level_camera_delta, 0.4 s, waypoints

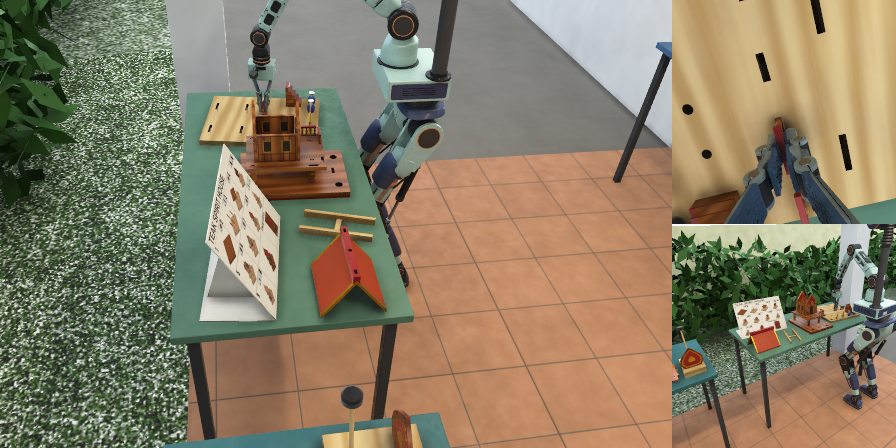R -235 1114 2067, 0 100 1, -100 0 1, 6. Base. Camera 1903, 2 63 78, 100 -4 0

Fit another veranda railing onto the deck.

R511454475500500500494 B500500500
